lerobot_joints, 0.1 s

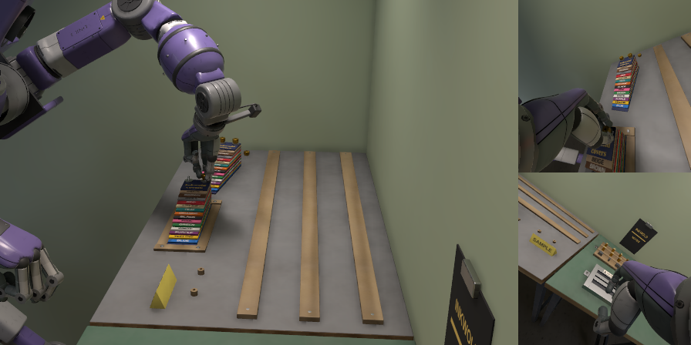R joints 132 117 -85 130 -94 67 -165, 348 -432 124, 0 0 -100, 100 0 0, 16, tips 17 25 107, 17 69 108, 6 44 74, -10 40 66. L joints 155 11 -141 87 127 -94 172, 491 164 82, -1 2 -100, 55 -83 -2, 10, tips 15 -34 125, 24 -57 126, 7 -60 125, -10 -40 66. Torso joints 354. Base. Camera 706 -1086 558, -7 93 -35, 100 8 0
{"right_j1.pos": 131.6, "right_j2.pos": 116.9, "right_j3.pos": -85.2, "right_j4.pos": 130.2, "right_j5.pos": -93.8, "right_j6.pos": 67.3, "right_j7.pos": -165.4, "right_grip.pos": 17, "right_thumb_x.pos": 17.1, "right_thumb_y.pos": 25.2, "right_thumb_z.pos": 106.7, "right_index_x.pos": 17.3, "right_index_y.pos": 68.6, "right_index_z.pos": 107.6, "right_middle_x.pos": 6.0, "right_middle_y.pos": 43.7, "right_middle_z.pos": 74.2, "right_ring_x.pos": -10.2, "right_ring_y.pos": 39.9, "right_ring_z.pos": 65.8, "left_j1.pos": 154.8, "left_j2.pos": 11.1, "left_j3.pos": -140.7, "left_j4.pos": 87.0, "left_j5.pos": 126.8, "left_j6.pos": -94.1, "left_j7.pos": 172.1, "left_grip.pos": 10, "left_thumb_x.pos": 15.5, "left_thumb_y.pos": -34.0, "left_thumb_z.pos": 124.9, "left_index_x.pos": 24.2, "left_index_y.pos": -57.3, "left_index_z.pos": 126.4, "left_middle_x.pos": 6.6, "left_middle_y.pos": -60.1, "left_middle_z.pos": 125.4, "left_ring_x.pos": -10.2, "left_ring_y.pos": -40.1, "left_ring_z.pos": 65.6, "t1.pos": 354.3, "forward.pos": 0.0, "left.pos": 0.0, "turn_left.pos": 0.0}

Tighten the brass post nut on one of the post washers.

{"right_j1.pos": 131.6, "right_j2.pos": 116.9, "right_j3.pos": -85.0, "right_j4.pos": 130.2, "right_j5.pos": -93.6, "right_j6.pos": 67.5, "right_j7.pos": -165.4, "right_grip.pos": 17, "right_thumb_x.pos": 17.1, "right_thumb_y.pos": 25.2, "right_thumb_z.pos": 107.0, "right_index_x.pos": 17.3, "right_index_y.pos": 67.9, "right_index_z.pos": 107.5, "right_middle_x.pos": 6.0, "right_middle_y.pos": 43.7, "right_middle_z.pos": 74.3, "right_ring_x.pos": -10.2, "right_ring_y.pos": 39.9, "right_ring_z.pos": 65.8, "left_j1.pos": 154.1, "left_j2.pos": 15.1, "left_j3.pos": -134.5, "left_j4.pos": 94.5, "left_j5.pos": 114.6, "left_j6.pos": -95.0, "left_j7.pos": 166.6, "left_grip.pos": 0, "left_thumb_x.pos": 15.5, "left_thumb_y.pos": -36.2, "left_thumb_z.pos": 124.2, "left_index_x.pos": 23.2, "left_index_y.pos": -54.1, "left_index_z.pos": 124.8, "left_middle_x.pos": 6.1, "left_middle_y.pos": -56.7, "left_middle_z.pos": 124.4, "left_ring_x.pos": -10.1, "left_ring_y.pos": -40.1, "left_ring_z.pos": 65.2, "t1.pos": 353.0, "forward.pos": 0.0, "left.pos": 0.0, "turn_left.pos": 0.0}
